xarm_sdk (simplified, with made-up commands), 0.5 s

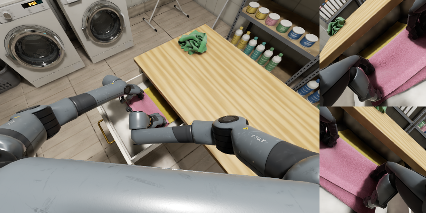R 411 67 703, -8 11 -99, 63 -76 -13, 58, tips 17 9 124, 27 83 125, 6 84 124, -16 84 121. L 562 193 700, -8 10 -99, -64 76 13, 57, tips 17 -10 124, 27 -84 124, 6 -84 124, -16 -84 122. Base. Head 5 62. Camera 113 6 1483, 47 4 -88, 9 -100 0
right.set_servo_cartesian([411.5, 67.1, 702.8, -172.4, -0.4, 39.7])
right.set_gripper_position(511)
right.move_thumb(16.6, 9.4, 123.6)
right.move_index(26.9, 83.5, 124.8)
right.move_middle(5.6, 83.7, 123.9)
right.move_ring(-15.9, 84.3, 121.1)
left.set_servo_cartesian([562.3, 193.2, 700.3, 172.7, 0.1, -140.2])
left.set_gripper_position(509)
left.move_thumb(16.5, -9.7, 123.7)
left.move_index(26.9, -83.7, 124.4)
left.move_middle(5.6, -83.7, 124.3)
left.move_ring(-15.9, -84.2, 121.6)
base.move(0.0, 0.0, 0.0)
head.move(4.9, 61.9)

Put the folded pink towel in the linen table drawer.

right.set_servo_cartesian([418.2, 60.8, 701.4, -173.1, -0.5, 39.7])
right.set_gripper_position(525)
right.move_thumb(16.7, 9.9, 123.6)
right.move_index(26.9, 84.5, 124.8)
right.move_middle(5.6, 85.8, 124.9)
right.move_ring(-15.9, 84.8, 121.1)
left.set_servo_cartesian([568.8, 186.5, 697.9, 172.7, 0.1, -140.2])
left.set_gripper_position(525)
left.move_thumb(16.7, -9.8, 123.7)
left.move_index(26.9, -85.7, 125.4)
left.move_middle(5.6, -85.2, 124.6)
left.move_ring(-15.9, -84.2, 120.6)
head.move(4.8, 61.8)
